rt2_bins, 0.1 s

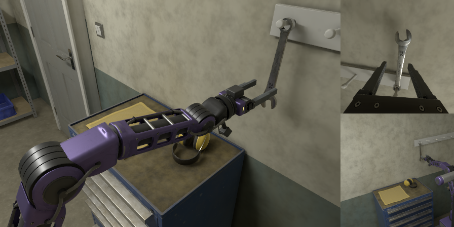R 770 -92 1336, 99 -13 6, 13 99 -1, 61. Camera 108 -418 1698, 56 62 -55, 73 -68 -1

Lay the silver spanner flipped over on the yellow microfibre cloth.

0 132 129 134 126 114 129 70
